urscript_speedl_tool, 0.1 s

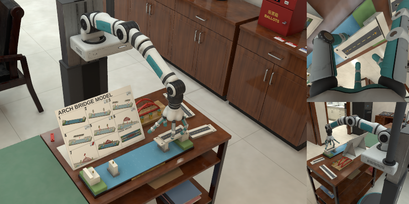R 152 1184 1415, 0 100 0, 60 0 -80, 87, tips 0 -52 147, 109 -35 133, 30 42 146, -30 42 146, -113 -37 129. Base. Camera 1310, 3 58 81, 100 -5 0

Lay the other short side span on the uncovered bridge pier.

speedl(in_tool([0.009, 0.000, 0.000, 0.00, 0.00, 0.00]), a=5)
rq_move(113)
set_thumb([0.000, 0.000, 0.000])
set_index([0.000, 0.000, 0.000])
set_middle([0.000, 0.000, 0.000])
set_ring([0.000, 0.000, 0.000])
set_little([0.000, 0.000, 0.000])
set_base([0.000, 0.175, 0.00])
